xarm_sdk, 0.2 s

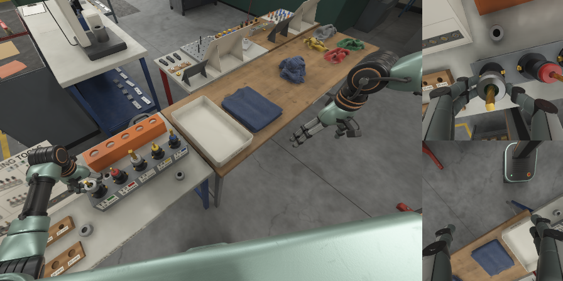R 394 -396 420, 0 0 -100, 0 100 0, 126, tips 0 -75 146, 12 74 147, -12 74 147. L 463 437 169, 0 1 -100, 25 -97 -1, 41, tips 0 29 145, 12 -29 146, -12 -29 146. Base. Camera 124 -12 875, 56 -9 -82, -16 -99 0
right.set_servo_cartesian([393.7, -396.3, 419.6, 179.9, -0.1, -180.0])
right.set_gripper_position(850)
right.move_thumb(0.0, -74.9, 145.6)
right.move_index(11.5, 73.7, 146.7)
right.move_middle(-11.5, 73.7, 146.7)
left.set_servo_cartesian([463.0, 436.6, 169.2, -179.5, -0.1, 14.5])
left.set_gripper_position(275)
left.move_thumb(0.0, 28.6, 144.5)
left.move_index(11.5, -29.3, 146.3)
left.move_middle(-11.5, -29.1, 146.2)
base.move(0.0, 0.0, 0.0)

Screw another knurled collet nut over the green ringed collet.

right.set_servo_cartesian([393.9, -396.2, 419.7, 179.9, -0.1, -180.0])
right.move_index(11.5, 73.6, 146.8)
right.move_middle(-11.5, 73.6, 146.8)
left.set_servo_cartesian([462.0, 436.5, 167.4, -180.0, 0.1, -14.0])
left.set_gripper_position(172)
left.move_thumb(0.0, 5.1, 136.5)
left.move_index(11.5, -9.3, 141.2)
left.move_middle(-11.5, -10.0, 141.2)
